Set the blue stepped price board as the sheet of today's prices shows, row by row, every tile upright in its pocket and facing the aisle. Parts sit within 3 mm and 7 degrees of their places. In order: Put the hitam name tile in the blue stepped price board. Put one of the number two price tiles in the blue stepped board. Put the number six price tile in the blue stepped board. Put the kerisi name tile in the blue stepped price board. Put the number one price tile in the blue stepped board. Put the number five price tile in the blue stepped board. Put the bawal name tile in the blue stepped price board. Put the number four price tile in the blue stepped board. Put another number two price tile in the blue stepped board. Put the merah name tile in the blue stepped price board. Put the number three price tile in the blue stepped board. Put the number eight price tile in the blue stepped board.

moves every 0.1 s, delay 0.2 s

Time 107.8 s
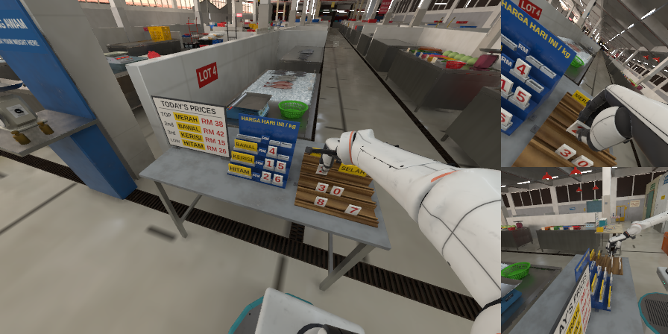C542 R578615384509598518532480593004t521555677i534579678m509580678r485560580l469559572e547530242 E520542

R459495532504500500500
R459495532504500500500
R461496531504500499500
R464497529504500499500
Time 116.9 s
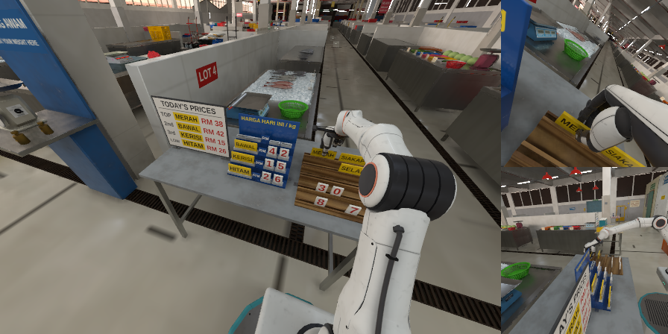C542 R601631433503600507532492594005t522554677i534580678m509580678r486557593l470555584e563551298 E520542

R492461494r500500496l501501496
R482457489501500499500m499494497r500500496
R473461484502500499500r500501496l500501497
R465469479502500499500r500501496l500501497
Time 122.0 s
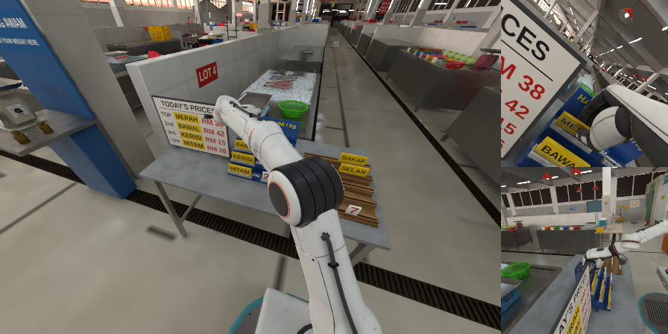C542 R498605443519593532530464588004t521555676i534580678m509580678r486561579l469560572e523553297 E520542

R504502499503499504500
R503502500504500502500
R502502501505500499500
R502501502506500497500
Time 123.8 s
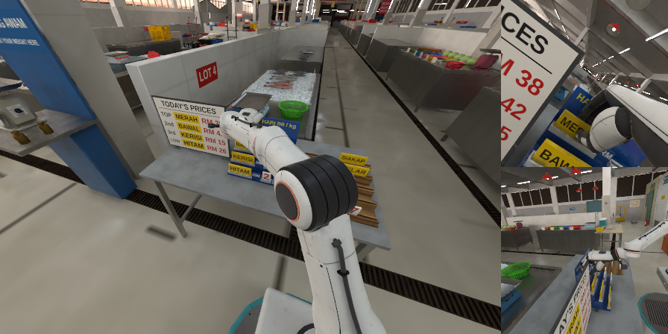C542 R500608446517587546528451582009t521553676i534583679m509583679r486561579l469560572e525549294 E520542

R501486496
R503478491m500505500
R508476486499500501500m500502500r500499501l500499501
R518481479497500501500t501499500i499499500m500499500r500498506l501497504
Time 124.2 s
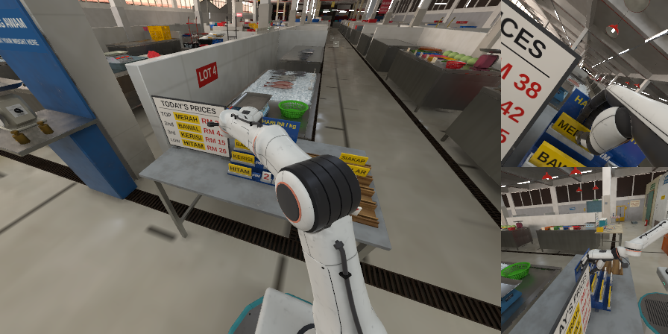C542 R500605445518587547528450582015t521550676i534586679m509586678r486561579l469560572e525548293 E520542

R528491475496500501500t500496500i499501499m500500499r500498505l502496506
R536500472495500502500t500496500r500498509l501499506
R540507470494500502500m500501500r500500506l500499504
R542510469494500502500r500501505
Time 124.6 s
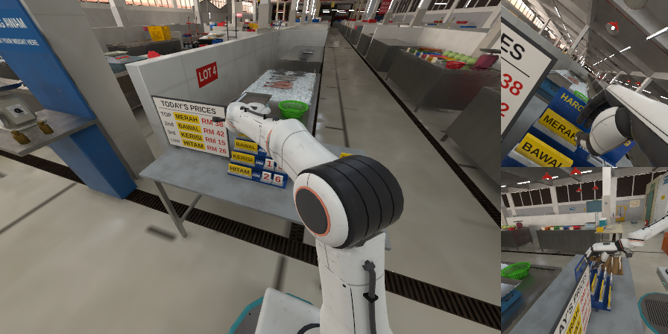C542 R508599436516589544528454584018t521548676i533586678m509587678r486559585l470556577e530542285 E520542

R542511470493501502500r500500503l500500502
R541510471493501502500l501500502
R541511470494500502500r500499502l501500502
R541511470494500502500r500499502l501500502
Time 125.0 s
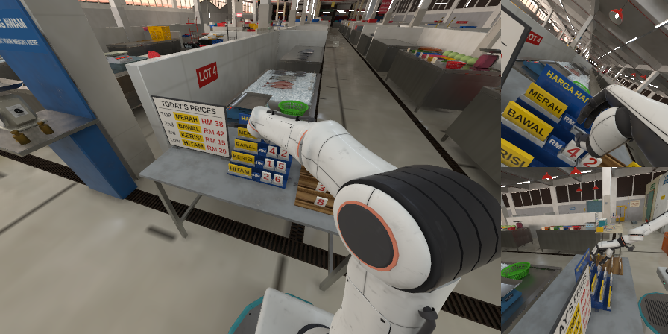C542 R526604423513592536530462588020t521546676i533587678m509588678r486558591l469556581e539536273 E520542

R542511470493501502500l500500502
R542511471493501502500l500500502
R541511471494500501500
R542511471494500501500
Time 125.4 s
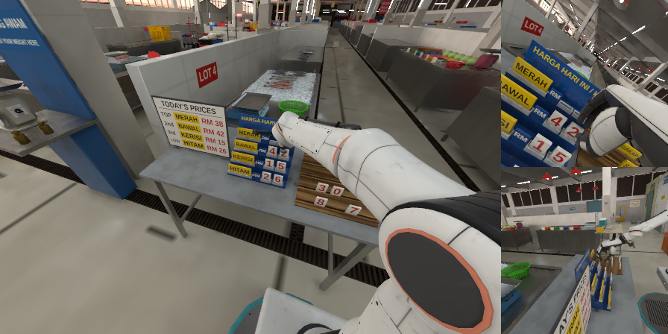C542 R543610409510596528531471590020t521546676i533587678m509588678r486557594l469556583e544532262 E520542

R542511470494501502500
R542512471494501502500
R541512471494500501500
R541512471494500501500
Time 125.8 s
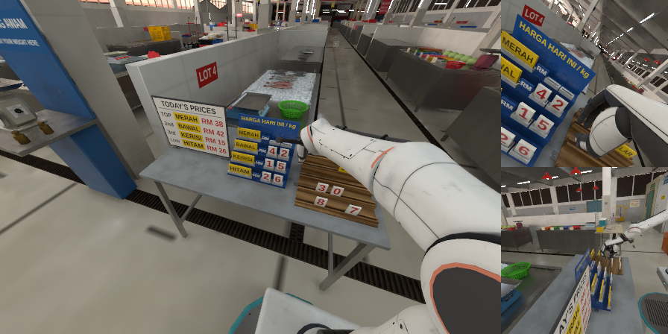C542 R561615396507598520532479593020t521546676i533587678m509588678r486557594l469556584e547531253 E520542

R540512472494500502500
R535515475494500501500
R529517480495500501500
R517519488
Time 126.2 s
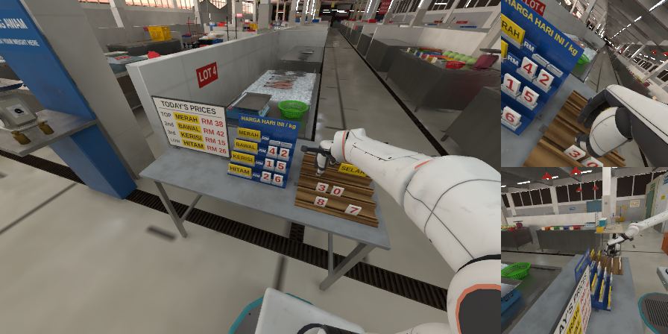C542 R578622384504599512532488594020t521546676i533587678m509588678r486557594l469556584e548531248 E520542

R508520494
R502515498
R501509499
R500503499
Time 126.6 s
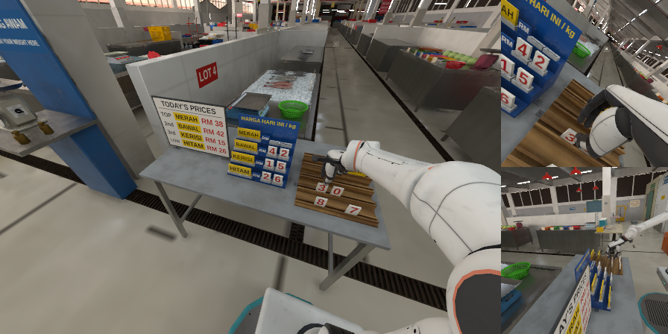C542 R584630379503600508531491595020t521546676i533587678m509588678r486557594l469556584e548531249 E520542

R500501499
R500500500
hold
hold
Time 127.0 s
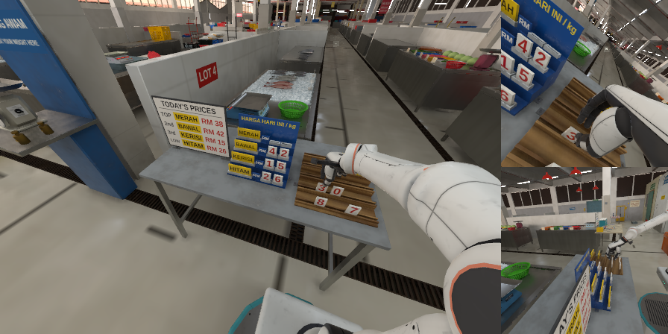C542 R585632379503600508532491594020t521546676i533587678m509588678r486557594l469556584e549531250 E520542

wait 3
R500500499
hold
R500500500
hold
hold
R500503499500501500500
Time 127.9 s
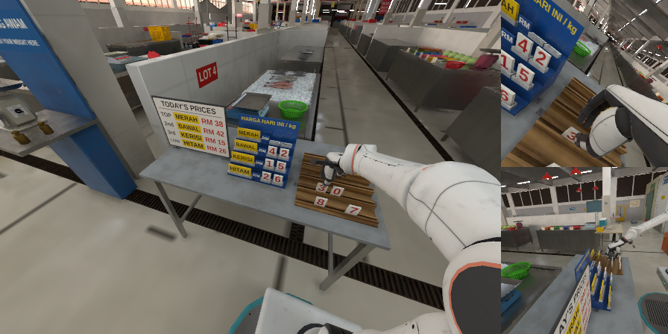C542 R584632379504600508532491594020t521546676i533587678m509588678r486557594l469556584e549531250 E520542

R500508499
R500515499499500500500
R500519499t500502501i500499501m500497500
R500516499t500504501i500496501m500495500
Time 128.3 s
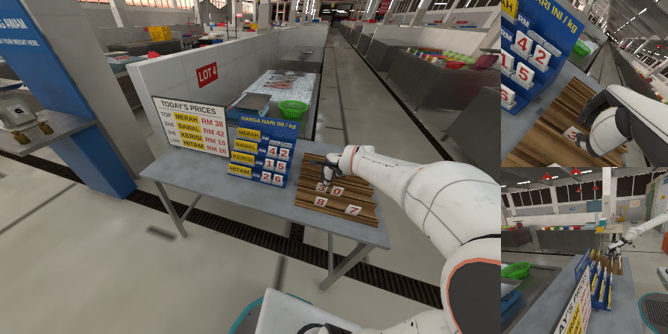C542 R584634379504600508532491594020t521546676i533587678m509588678r486557594l469556584e549531251 E520542

R500509499t500505500i500495500m500494500
R500503499t500506500i500493500m500494500
Rt500506500i500494500m500494500
Rt500505500i500494500m500494500
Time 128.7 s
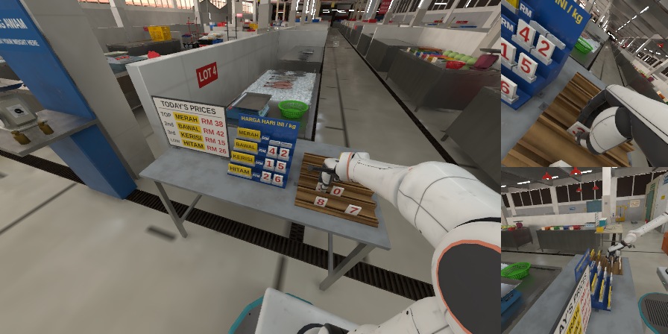C542 R584640379503600507532492594013t521549677i534584678m509583678r486557594l469556584e550531254 E520542

Rt500502499i500497499m500499499
R501499499t501506497i499497498m499498498r500500499l501500499
R501497499t501512496i499496498m499496497r500500496l501500496
R500491499t502515495i499494498m499494497
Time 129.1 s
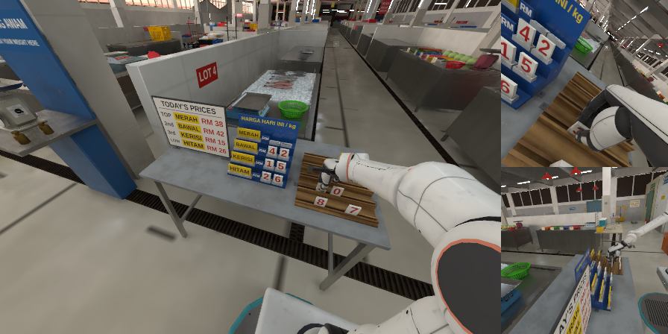C542 R584641379504600507532492594005t521552678i534578679m509578679r486557594l469556584e550531254 E520542

R499483500t502513496r500500496l501501496
R497471504501500500500r500500496l501501496
R494462510501500499500r500500496
R487461520502500499500r500501496l500501497
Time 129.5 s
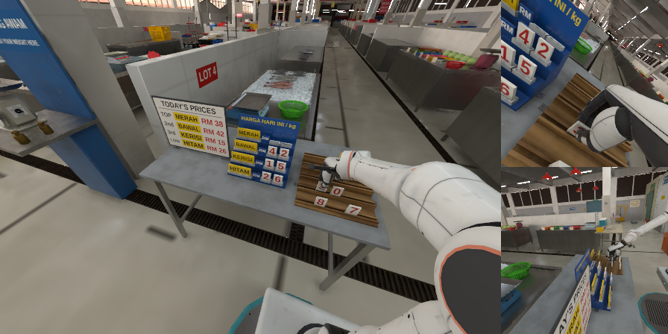C542 R584637379504600507532492594004t521554676i534578678m509579678r486557590l470556580e549531253 E520542

R481464529504500499500r500501496l500501497
R478469534505500498500
R476472537505500498500r499501496l500501497
R473476537505500499500
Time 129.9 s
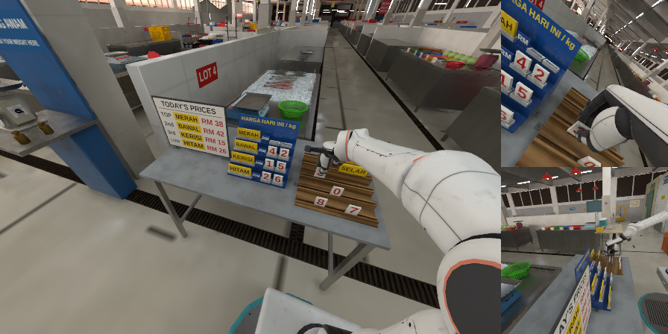C542 R579621388505599511532488594004t521554676i534578678m509579678r486558584l470558576e549531252 E520542

R470477536506500499500
R467479534506499498500r500502499l500501499
R464480533507499498500
R461484530507500498500
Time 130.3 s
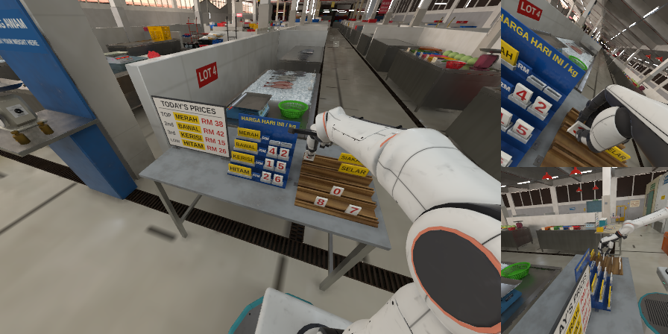C542 R568610404508598518533481593004t521554676i534578678m509579678r486558581l469559573e548532260 E520542

R458486528507500498500r499502499
R457489524506500499500
R456491522506499499500
R463495518505499499500
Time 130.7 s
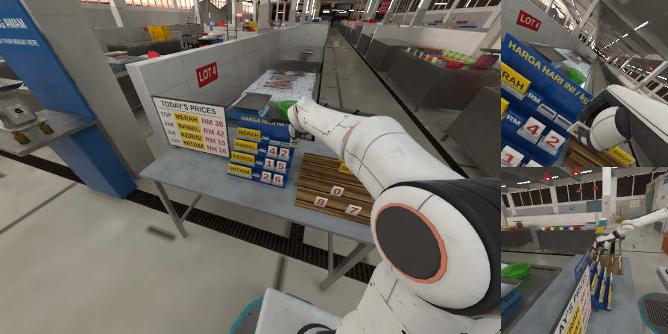C542 R551603419511596526532472591004t521554676i534578678m509579678r486560580l469560572e545534269 E520542

R471499515504500499500
R483502510503500499500
R491503507
R497503503
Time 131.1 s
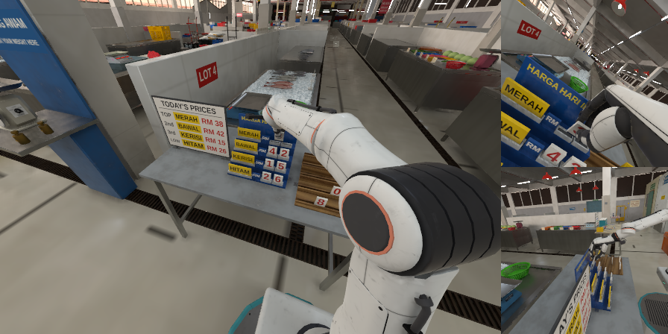C542 R535601428513594532531466589004t521554676i534578678m509579678r485561580l469560572e541537276 E520542

R500501500
R501500499
hold
R501500499
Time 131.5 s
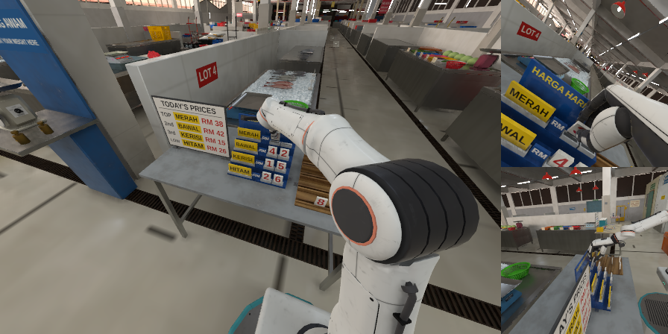C542 R532602431514593533530464588004t521554676i534578678m509579678r485561580l469560572e540538278 E520542

hold
hold
hold
hold
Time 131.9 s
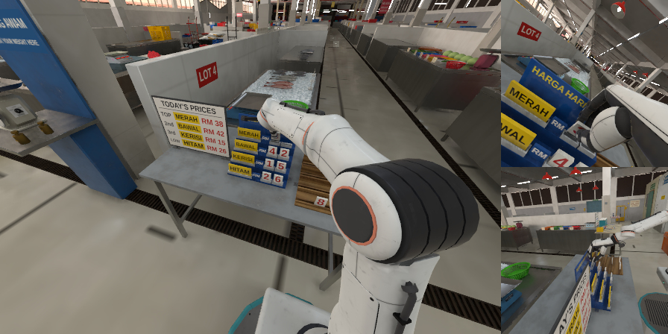C542 R533603431514593533530464588004t521554676i534578678m509579678r485561580l469560572e540538279 E520542

hold
hold
Rt501512496i498493497
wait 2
R501499498
R500502498501499501500
R500504498
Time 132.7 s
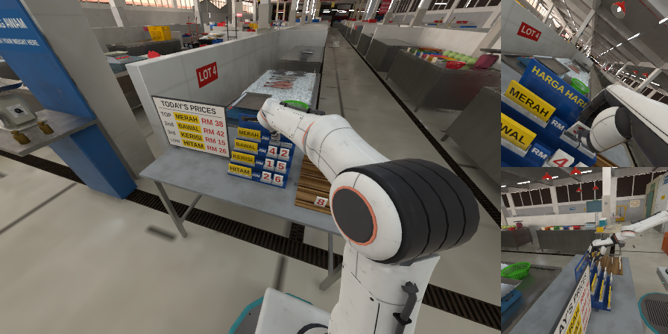C542 R533603431514593533530464588003t521554676i533578678m509578678r485561580l469560572e540538278 E520542

R501504498501499500500
R501503498
R500504498
R501504499
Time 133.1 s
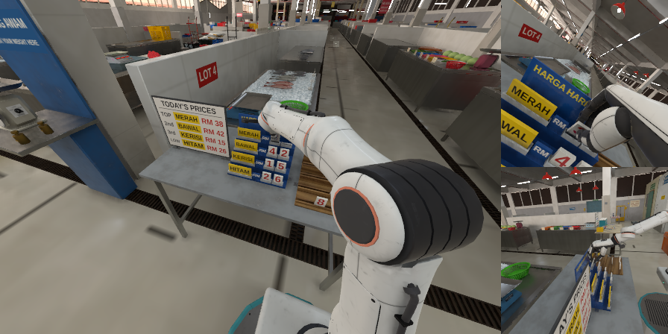C542 R533604431513593535529463588003t521554676i533578678m509578678r485561580l469560572e540537278 E520542

R501503500502500500500
R502503501504500499500
R501502502505500498500
R501502502505500498500
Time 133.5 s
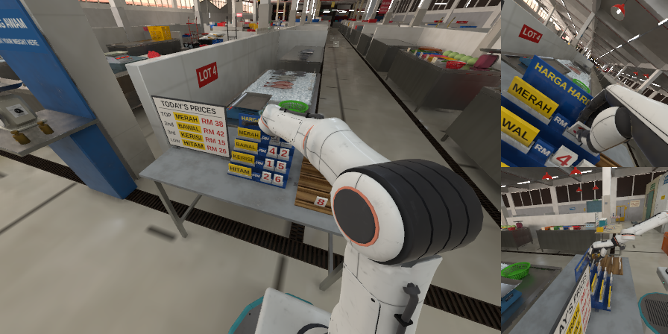C542 R533607431513593536529462588003t521554676i533578678m509578678r485561580l469560572e540537278 E520542

R502502502505500499500
R502503502506500499500
R502503503506500498500
R501502503
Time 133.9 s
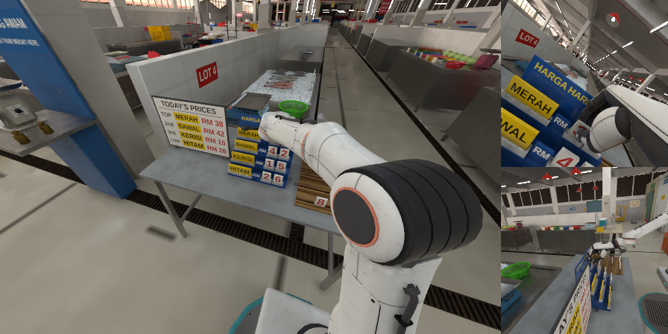C542 R533608432515589542528455585004t521554676i534579678m509579678r485561580l469560572e540537278 E520542

R501501501502500499500
R502500501
hold
Rt501511497i498491497m500492496
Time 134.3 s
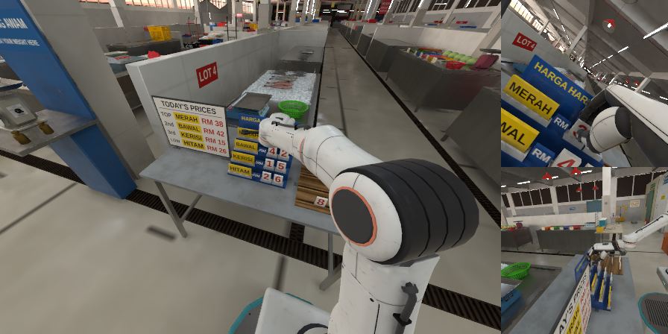C542 R533608433517587547527450583004t521555676i534580678m509580678r485561580l469560572e539538278 E520542

Rt501505499i499495499m500496498
R502499501t500501500i500499500m499500500
Rt500499500i500501500m500501500
Rt500499500i500501500m500502500
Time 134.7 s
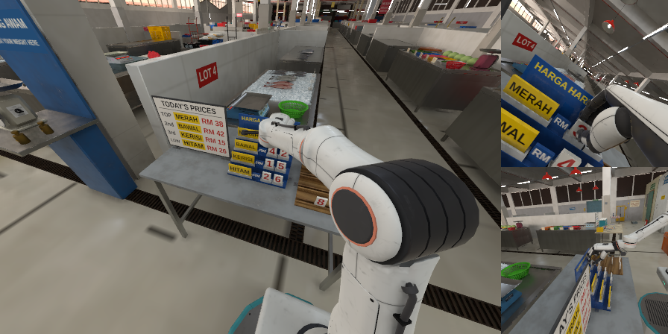C542 R533608434517587547527450582005t521554676i534580679m509580679r485561580l469560572e539538279 E520542

Rt500498499i500502499m500502499
Rt500498499i500502499m500503499
R501496498t500497500i500503499
R500490496t500497500m500503500
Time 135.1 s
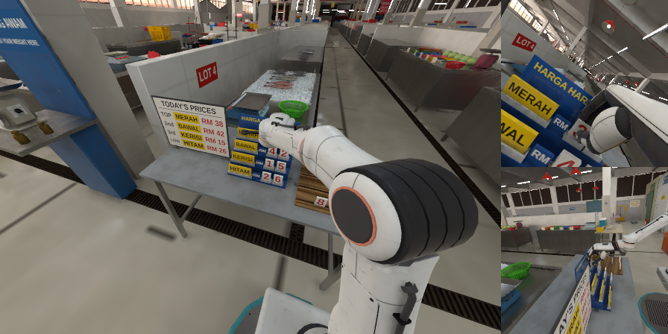C542 R533608434517587547527450582010t521552676i534583679m509582679r485561580l469560572e539538279 E520542

R501484492t500499500i500501500m500503501
R502483487499500501500i500501500r501499502l500499502
R508488479497500501500t501500501r501500505l500497507
R517497470495500502500t501499501i499500500m500500499r501498505l500498505
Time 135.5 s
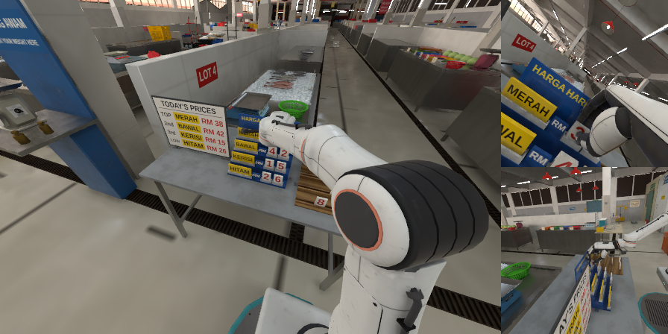C542 R533605432517586547527450582015t520549675i534585678m509585678r485561580l469560572e540537276 E520542

R523505463494500502500t501497501i500501500m500501499r500497509l501498507
R526511461493500502500i500501500l501499505
R527516461493500503500t500498500r499499507l502498504
R528517460492500503500l501500502
